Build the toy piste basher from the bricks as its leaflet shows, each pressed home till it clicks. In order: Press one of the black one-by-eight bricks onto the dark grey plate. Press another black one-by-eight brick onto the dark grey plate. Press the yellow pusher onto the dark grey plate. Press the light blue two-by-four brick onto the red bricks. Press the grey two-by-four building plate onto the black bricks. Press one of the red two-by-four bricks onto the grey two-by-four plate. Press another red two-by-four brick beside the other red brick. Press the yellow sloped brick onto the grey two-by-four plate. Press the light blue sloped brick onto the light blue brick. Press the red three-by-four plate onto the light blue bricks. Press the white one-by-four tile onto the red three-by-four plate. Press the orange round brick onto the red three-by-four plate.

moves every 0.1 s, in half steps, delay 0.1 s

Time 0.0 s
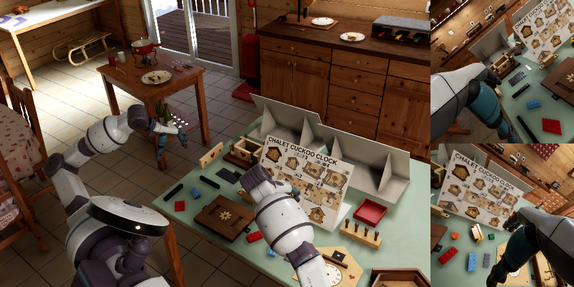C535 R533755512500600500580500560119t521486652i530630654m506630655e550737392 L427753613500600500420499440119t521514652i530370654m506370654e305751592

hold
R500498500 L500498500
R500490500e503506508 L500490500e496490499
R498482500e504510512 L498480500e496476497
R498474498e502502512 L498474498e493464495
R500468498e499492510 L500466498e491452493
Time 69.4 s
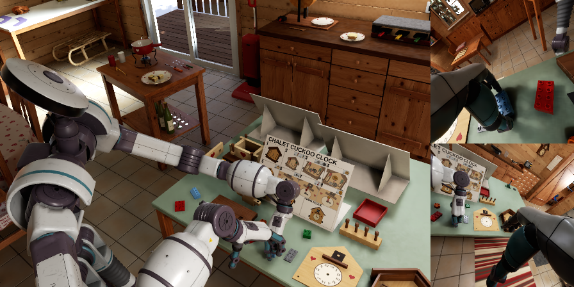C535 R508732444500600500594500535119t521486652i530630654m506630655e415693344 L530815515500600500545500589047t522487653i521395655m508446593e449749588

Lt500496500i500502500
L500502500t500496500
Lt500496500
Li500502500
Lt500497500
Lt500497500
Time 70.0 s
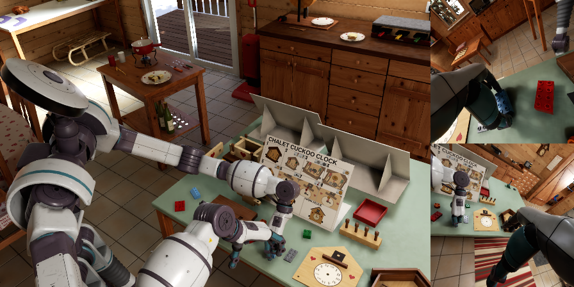C535 R508731444500600500594500535119t521486652i530630654m506630655e415693344 L530815515500600500545500589040t522482654i521396655m508446593e449749588

Lt500497500i500503500
Lt500496500
hold
Lt500501500i500503500
Lt501489498i502511499m500500498
Lt502475495i503525497m500501496
Lt503464490i505535493
Lm500500496
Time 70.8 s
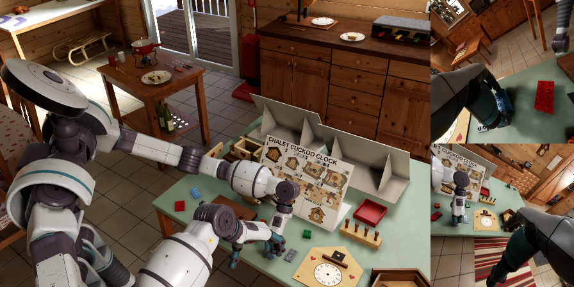C535 R508732444500600500594500535119t521486652i530630654m506630655e415693344 L530815515500600500545500589034t522477653i522399655m508446591e449749588

Lt503464490i505537492m500500496
Lm500500496
Lm500500496
hold
Li504537492m500500496
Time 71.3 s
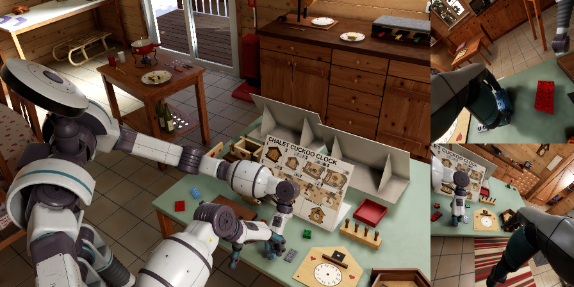C535 R508731444500600500594500535119t521486652i530630654m506630655e415693344 L530815515500600500545500590033t522476653i522399655m508446585e449749588

Ri499500500m500492500
Ri496500500m500468494 Lm500500497
Ri493500499m501438471 Lm500499498
Ri493500499m502437446
Rm502462452 Lm500498498
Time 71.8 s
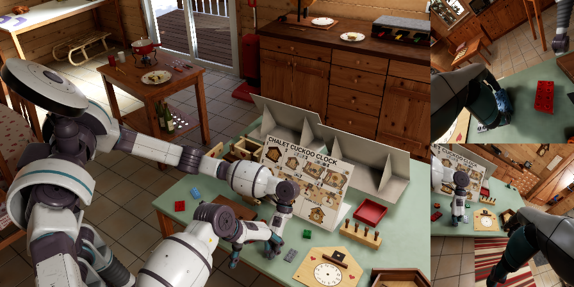C535 R508731444500600500594500535097t521486652i524629653m506579637e415693344 L530815515500600500545500589033t522476653i521399655m508446580e449749588

Rm501487473
Rm501497491
Rm501499493
hold
R503506504t500503501i500490502 L500494500
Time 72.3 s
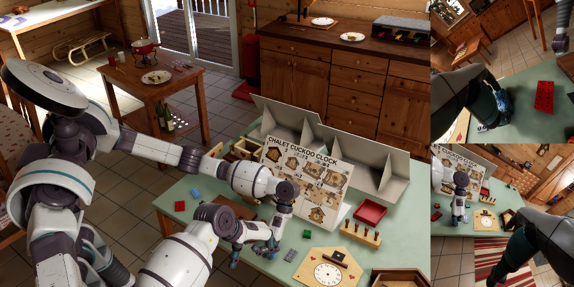C535 R508731444500600500594500535085t521486652i522629653m508555596e415693344 L530815515500600500545500589034t522476653i521399655m508444578e449749588

R508514513500502500500t500506501i500487502 L500482502500498500500
R516528526500506500500t500509501i500485501 L499468506500492500500
R523540537500514500500t500510500i500488500 L492460515500482500500e486498544
R529554549500520500500t500510500i500489500 L485456526500476500500
R534562560500526498500t500511500i500490496 L481448541500470500500
